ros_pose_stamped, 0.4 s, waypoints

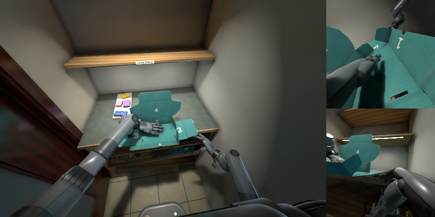R 464 -271 822, 45 64 -62, 83 -5 55, 96, tips 17 -13 122, 29 105 124, 6 107 125, -18 107 121. L 568 27 829, -2 -13 -99, -17 98 -12, 28, tips 58 -103 74, 33 -143 96, 6 -153 101, -22 -144 97. Base. Camera 126 -11 1524, 71 -9 -70, -13 -99 0
right_pose: {position: {x: 0.4640, y: -0.2710, z: 0.8220}, orientation: {x: -0.582, y: -0.686, z: -0.435, w: 0.041}}
right_gripper: {position: 0.0960}
right_thumb: {thumb_x: 0.0171, thumb_y: -0.0127, thumb_z: 0.1220}
right_index: {index_x: 0.0290, index_y: 0.1054, index_z: 0.1237}
right_middle: {middle_x: 0.0056, middle_y: 0.1071, middle_z: 0.1246}
right_ring: {ring_x: -0.0180, ring_y: 0.1072, ring_z: 0.1214}
left_pose: {position: {x: 0.5681, y: 0.0267, z: 0.8291}, orientation: {x: 0.083, y: -0.994, z: 0.063, w: 0.017}}
left_gripper: {position: 0.0283}
left_thumb: {thumb_x: 0.0583, thumb_y: -0.1031, thumb_z: 0.0741}
left_index: {index_x: 0.0333, index_y: -0.1427, index_z: 0.0963}
left_middle: {middle_x: 0.0056, middle_y: -0.1532, middle_z: 0.1010}
left_ring: {ring_x: -0.0219, ring_y: -0.1440, ring_z: 0.0965}
base: {forward: 0.0000, left: 0.0000, turn_left: 0.000}

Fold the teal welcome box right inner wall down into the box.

right_pose: {position: {x: 0.4739, y: -0.2723, z: 0.8820}, orientation: {x: -0.580, y: -0.690, z: -0.431, w: 0.042}}
right_thumb: {thumb_x: 0.0170, thumb_y: -0.0127, thumb_z: 0.1220}
right_index: {index_x: 0.0287, index_y: 0.1059, index_z: 0.1238}
right_middle: {middle_x: 0.0056, middle_y: 0.1077, middle_z: 0.1242}
right_ring: {ring_x: -0.0182, ring_y: 0.1071, ring_z: 0.1214}
left_pose: {position: {x: 0.5636, y: 0.0301, z: 0.8142}, orientation: {x: 0.069, y: -0.996, z: 0.043, w: 0.039}}
left_gripper: {position: 0.0125}
left_thumb: {thumb_x: 0.0576, thumb_y: -0.1034, thumb_z: 0.0741}
left_index: {index_x: 0.0332, index_y: -0.1419, index_z: 0.0968}
left_middle: {middle_x: 0.0056, middle_y: -0.1365, middle_z: 0.1160}
left_ring: {ring_x: -0.0220, ring_y: -0.1438, ring_z: 0.0968}
base: {forward: 0.0002, left: 0.0000, turn_left: -0.001}
